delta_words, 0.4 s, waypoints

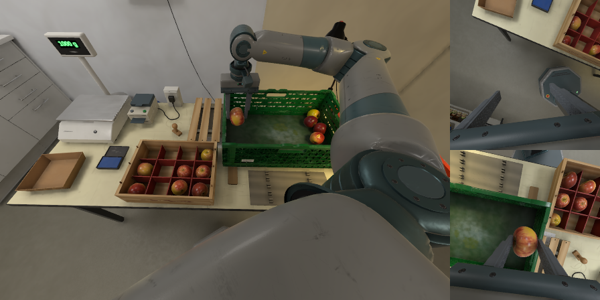R 50 428 484, 0 100 0, -100 0 -3, 62. L -540 333 -28, 0 100 0, 88 0 48, 128. Base. Head -29 55. Camera 682, 0 82 58, 100 0 0

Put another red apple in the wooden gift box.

R left 110 down 6 near 31 ccw 17 close 6 L right 0 tipaway 0 B500500500 E500499
